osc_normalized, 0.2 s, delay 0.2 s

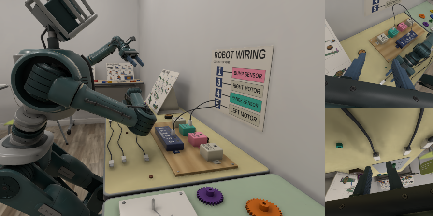R 337 245 52, 0 76 -65, -100 0 0, 31. L 397 343 320, 51 -60 -62, -76 -65 0, 56. Base. Camera 221 -890 359, 25 94 -24, 97 -25 1

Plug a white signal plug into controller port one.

[0.006, 0.051, -0.074, 0.000, 0.000, 0.000, 0.46, 0.000, 0.000, 0.000, 0.000, 0.000, 0.000, -0.01, 0.000, 0.000, 0.000]
